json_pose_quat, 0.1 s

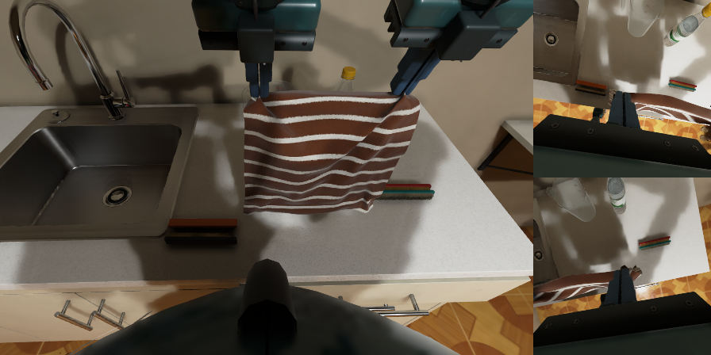R 421 -178 1240, 34 1 -94, 1 -100 -1, 2. L 419 10 1237, 33 1 -94, 0 -100 -1, 2. Base. Head 0 48. Camera 108 0 1403, 67 0 -74, 0 -100 0
{"right": {"position": [0.421, -0.178, 1.240], "rotation": [0.007, -0.985, -0.002, -0.173], "gripper": 0.002}, "left": {"position": [0.419, 0.010, 1.237], "rotation": [0.004, -0.986, 0.002, -0.168], "gripper": 0.002}, "base": [0.000, 0.000, 0.000], "head": [0.002, 0.838]}

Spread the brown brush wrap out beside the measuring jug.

{"right": {"position": [0.411, -0.180, 1.248], "rotation": [0.002, -0.987, 0.001, -0.160], "gripper": 0.003}, "left": {"position": [0.410, 0.008, 1.244], "rotation": [0.004, -0.988, 0.002, -0.155], "gripper": 0.003}, "head": [0.002, 0.836]}
